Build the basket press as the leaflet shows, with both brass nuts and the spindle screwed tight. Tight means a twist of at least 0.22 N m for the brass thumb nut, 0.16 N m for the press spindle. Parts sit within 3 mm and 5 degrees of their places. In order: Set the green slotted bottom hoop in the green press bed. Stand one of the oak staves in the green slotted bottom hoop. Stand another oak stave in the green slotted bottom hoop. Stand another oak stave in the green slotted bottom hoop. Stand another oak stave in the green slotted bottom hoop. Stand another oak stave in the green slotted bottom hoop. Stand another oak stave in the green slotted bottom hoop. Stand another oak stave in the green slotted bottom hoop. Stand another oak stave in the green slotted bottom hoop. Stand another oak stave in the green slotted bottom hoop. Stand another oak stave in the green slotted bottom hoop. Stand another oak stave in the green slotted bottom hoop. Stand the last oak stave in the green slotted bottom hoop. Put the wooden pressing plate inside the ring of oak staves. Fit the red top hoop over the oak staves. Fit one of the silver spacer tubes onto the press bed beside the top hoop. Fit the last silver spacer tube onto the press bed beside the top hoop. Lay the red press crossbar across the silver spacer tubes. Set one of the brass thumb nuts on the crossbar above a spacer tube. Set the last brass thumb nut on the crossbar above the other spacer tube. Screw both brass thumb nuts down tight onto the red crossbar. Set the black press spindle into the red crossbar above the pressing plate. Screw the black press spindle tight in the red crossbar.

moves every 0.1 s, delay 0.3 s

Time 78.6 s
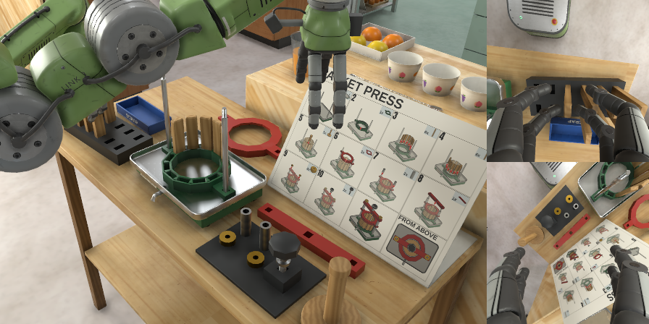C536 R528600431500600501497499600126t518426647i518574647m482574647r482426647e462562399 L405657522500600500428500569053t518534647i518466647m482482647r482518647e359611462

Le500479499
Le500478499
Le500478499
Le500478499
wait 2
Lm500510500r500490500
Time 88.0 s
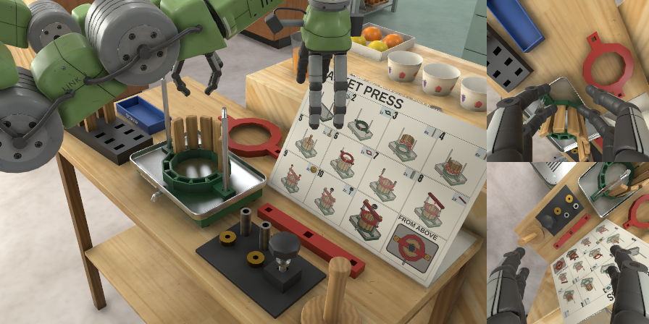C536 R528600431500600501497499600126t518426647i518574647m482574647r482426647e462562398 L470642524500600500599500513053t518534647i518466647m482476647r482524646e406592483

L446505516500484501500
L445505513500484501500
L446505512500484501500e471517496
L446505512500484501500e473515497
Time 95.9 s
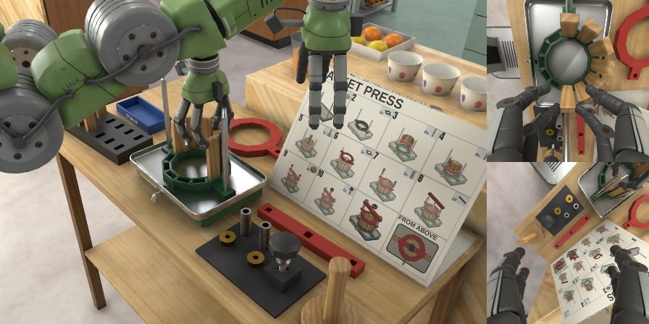C536 R528600431500600501497499600126t518426647i518574647m482574647r482426647e462562398 L480645473501600501577499563053t518534647i518466647m482482650r482519650e404594459

Lm500488500r500508498
Lm500488500r500508498
Lm500493500r500504498
Lm500501500r500501497
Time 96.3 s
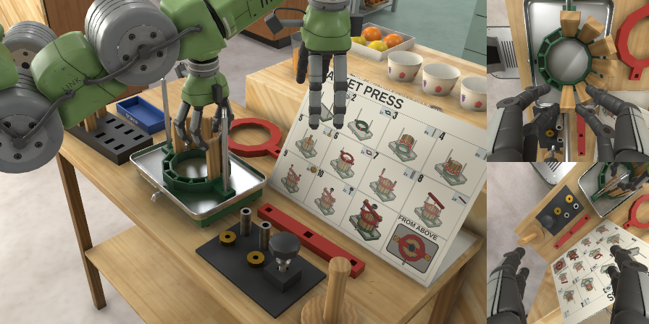C536 R528600431500600501497499600126t518426647i518574647m482574647r482426647e462562398 L480646473501600501577499563053t518534647i518466647m482479650r482520649e404594459

Lm500504500r500497497
Lr500495499
Lm500502499r500497501
Lm500500498
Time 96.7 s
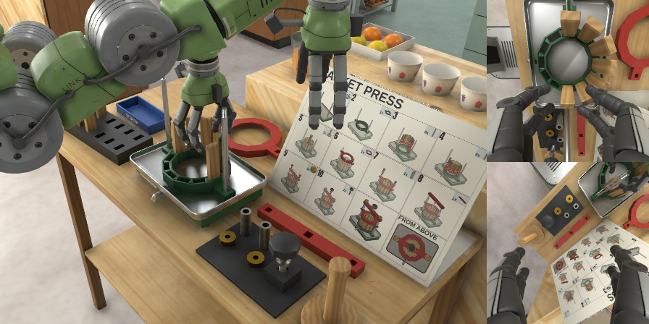C536 R528600431500600501497499600126t518426647i518574647m482574647r482426647e462562399 L480646473501600501578499563053t518534647i518466647m482471650r482523645e404594459

Lm500499497r500499501
hold
Lr500500501
L498498500
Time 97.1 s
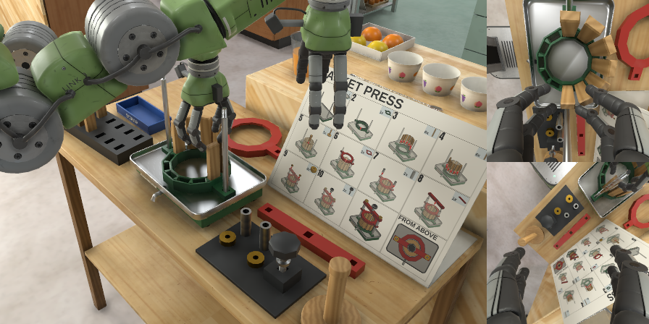C536 R528600431500600501497499600126t518426647i518574647m482574647r482426647e462562398 L480646473501600501577499563053t518534647i518466647m482474649r482520646e404594459

L497490501
L494482501500498500500
L483483503500493500500
L471490505500488500500
L458497507500483500500
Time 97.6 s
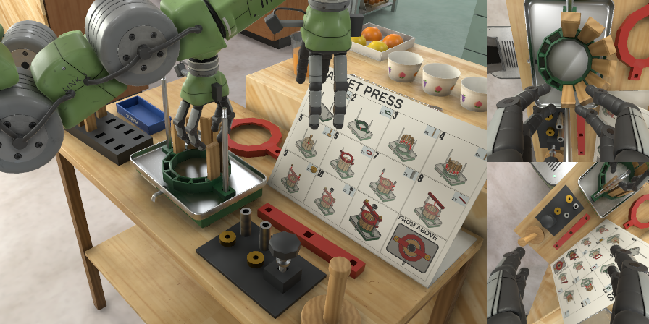C536 R528600431500600501497499600126t518426647i518574647m482574647r482426647e462562398 L480645473501600501577499563053t518534647i518466647m482473647r482520647e403594459

L449501509499479501500
L446504510499478501500
L447504511500477501500
L448504514500476501500
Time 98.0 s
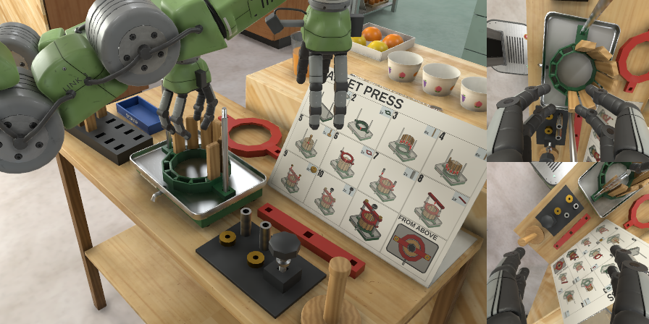C536 R528600431500600501497499600126t518426647i518574647m482574647r482426647e462562398 L469640475502600502566498575053t518534647i518466647m482473647r482520647e394596459

L450504518500475501500
L452504522499475501500
L455504526499475501500
L459505530500475502500
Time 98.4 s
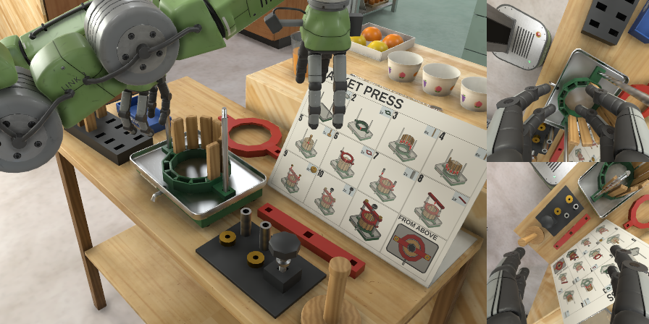C536 R528600431500600501497499600126t518426647i518574647m482574647r482426647e462562399 L447641481502600502537498593053t518534647i518466647m482473647r482520647e374599457

L462505533500475502500e486502500
L465504536500476501500e490503502
L466503537500476500500e494502504
L467503537500476500500e496500506
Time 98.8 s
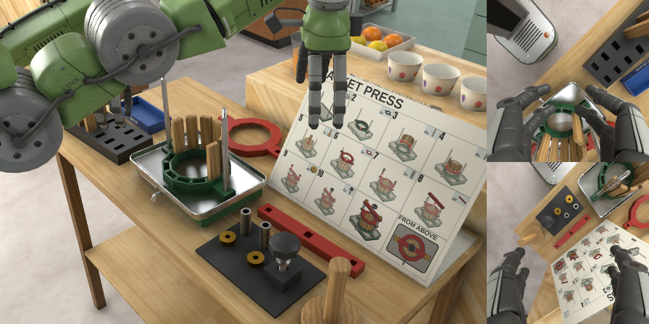C536 R528600431500600501497499600126t518426647i518574647m482574647r482426647e462562399 L428643492501600501501499600053t518534647i518466647m482473647r482520647e361600456

L468504537500476501500e499500508
L469504538501476501500e501500511
L470504538501477501500e501500512
L473504534501479500500e502500513
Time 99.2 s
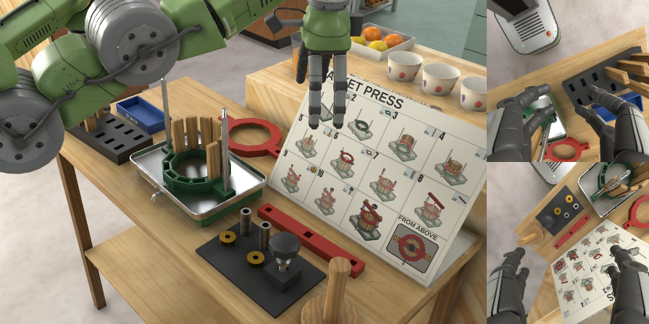C536 R528600431500600501497499600126t518426647i518574647m482574647r482426647e462562399 L414645508501600500466500594053t518534647i518466647m482473647r482520647e358601457

Re501499501 L476506529501482500500e501503512
L484511519501488500500
L492514509501494500500
L497510502
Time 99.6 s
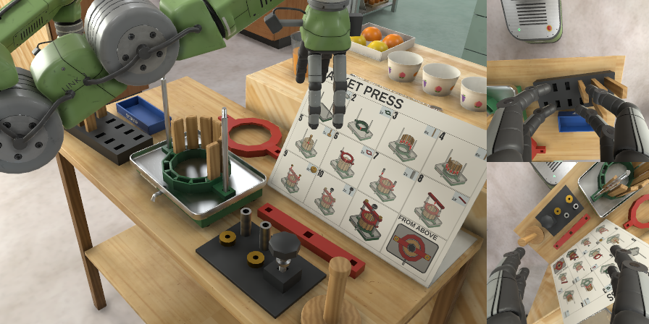C536 R528600431500600501497499600126t518426647i518574647m482574647r482426647e462562399 L402647523500600500436500577053t518534647i518466647m482473647r482520647e358600462

hold
L500500499500500500500
hold
L499499500
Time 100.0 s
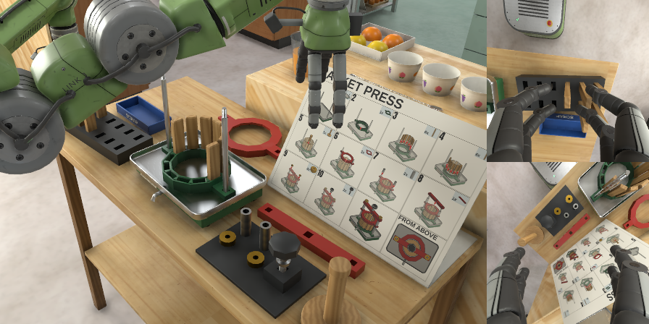C536 R528600431500600501497499600126t518426647i518574647m482574647r482426647e462562399 L398651529500600500428500569053t518534647i518466647m482473647r482520647e358603464

Lm500509500r500498500
hold
hold
hold
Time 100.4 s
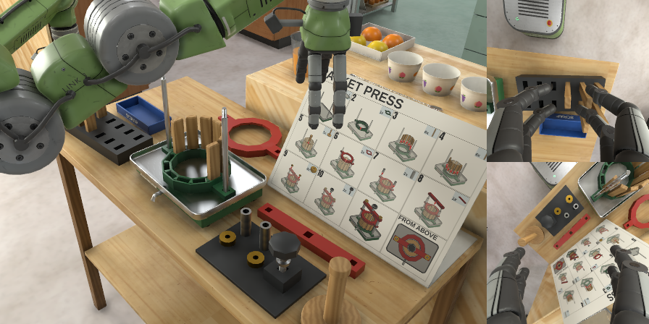C536 R528600431500600501497499600126t518426647i518574647m482574647r482426647e462562399 L398651529500600500428500569053t518534647i518466647m482473647r482520647e358603464

hold
hold
hold
hold
hold
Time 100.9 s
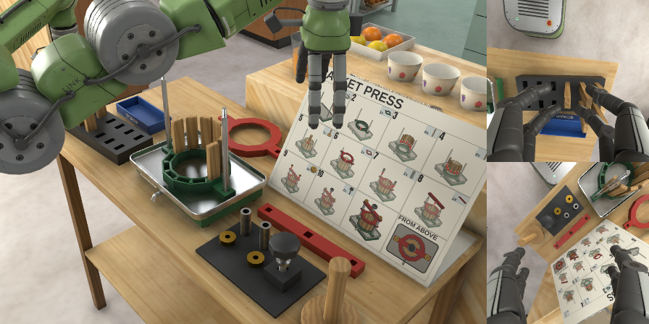C536 R528600431500600501497499600126t518426647i518574647m482574647r482426647e462562399 L398651529500600500428500569053t518534647i518466647m482482647r482518647e358603464

hold
hold
hold
L500500499
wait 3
L499505499
L499511498
L500513498
L500511498
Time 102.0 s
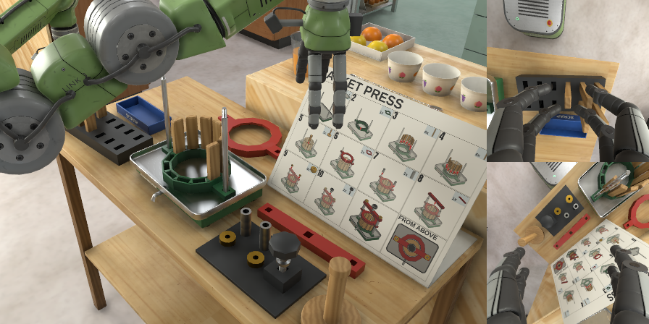C536 R528600431500600501497499600126t518426647i518574647m482574647r482426647e462562399 L398652529500600500428500569053t518534647i518466647m482482647r482518647e358603464

L499506499
L499502499
hold
hold
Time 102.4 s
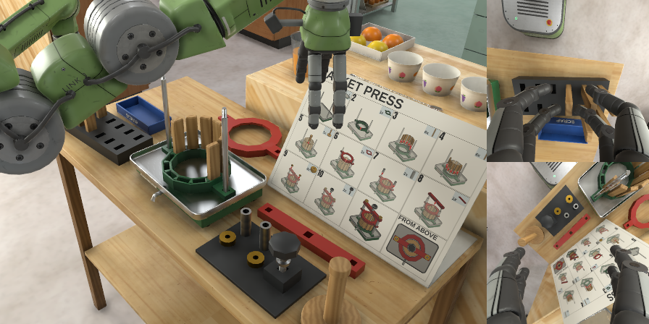C536 R528600431500600501497499600126t518426647i518574647m482574647r482426647e462562399 L398657528500600500428500569053t518534647i518466647m482482647r482518647e358605464

Lm500510500r500490500
hold
hold
Lm500507498r500493499
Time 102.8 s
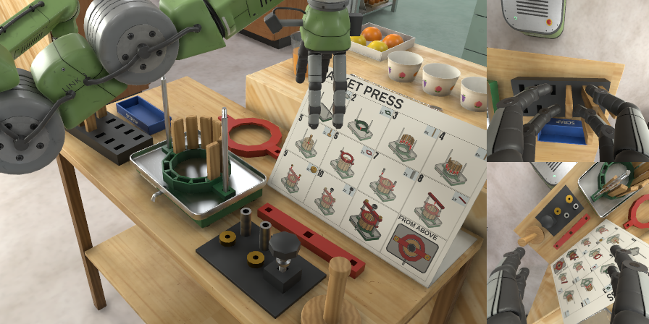C536 R528600431500600501497499600126t518426647i518574647m482574647r482426647e462562399 L398657528500600500428500569053t518534647i518466647m482482647r482518647e357605463

Lm500511496r500490497
Lm500515494r500487495
Lm500517493r500484493
Lm500518492r500482492
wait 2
L499487500
L498473501
L498460501
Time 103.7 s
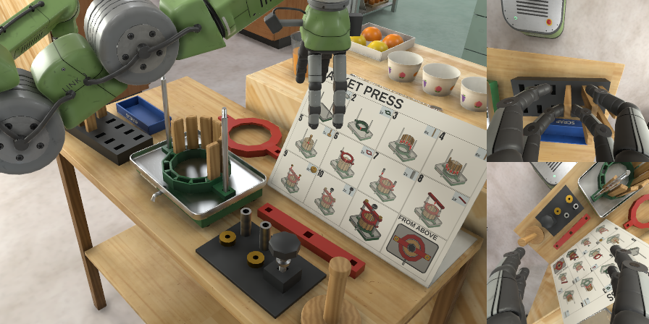C536 R528600431500600501497499600126t518426647i518574647m482574647r482426647e462562399 L398657528500600500428500569053t518534647i518466647m482488648r482511648e357605463

L500454499
L504462495500501501500
L511477490500503500500
L523490480499506500500
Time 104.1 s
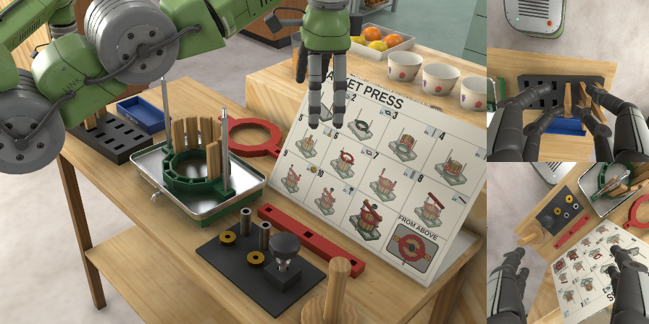C536 R528600431500600501497499600126t518426647i518574647m482574647r482426647e462562399 L398647529500600500428500569053t518534647i518466647m482488648r482511648e358601464

L533497471499508500500
L539499465500510500500
L540499464500511500500
L540499464499511500500
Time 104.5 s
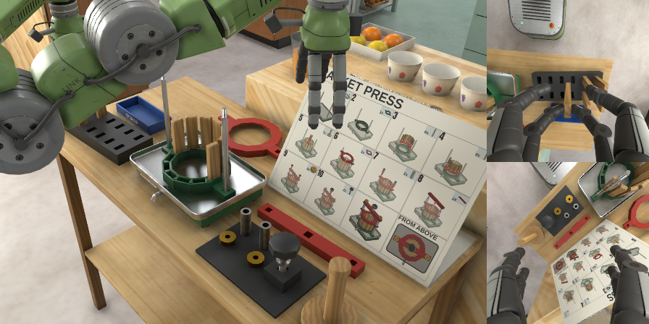C536 R528600431500600501497499600126t518426647i518574647m482574647r482426647e462562399 L403636524500600500431500572053t518534647i518466647m482488648r482511648e359594464

L541500464499510499500
L541500464499510499500
L541500465500511499500
L541500465500511499500
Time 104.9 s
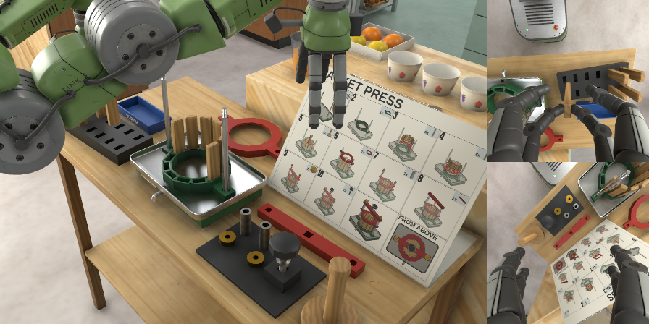C536 R528600431500600501497499600126t518426647i518574647m482574647r482426647e462562399 L420636509499600501443499582053t518534647i518466647m482488648r482511648e363593461

L541499465499511499500
L541499464499511499500
L541499465499510499500
L541499465500510499500
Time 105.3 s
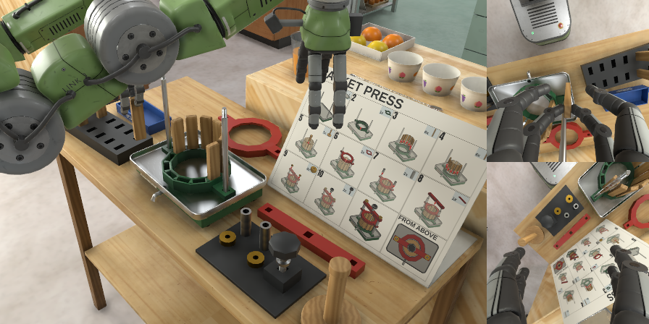C536 R528600431500600501497499600126t518426647i518574647m482574647r482426647e462562399 L438636494499600501457499590053t518534647i518466647m482489648r482511648e371592460

L541499465500511498500
L538500468499510498500
L532503473499508499500
L521509482500506499500
